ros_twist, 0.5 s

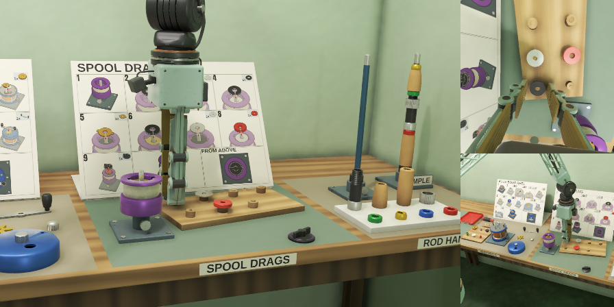R 634 -525 826, 0 0 -100, -100 6 0, 47. Camera -459 -206 1170, 90 -36 -23, -36 -93 4

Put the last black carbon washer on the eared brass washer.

twist: {linear: {x: 0.000, y: 0.000, z: 0.009}, angular: {x: 0.00, y: 0.00, z: 0.00}}
gripper: {position: 0.027}
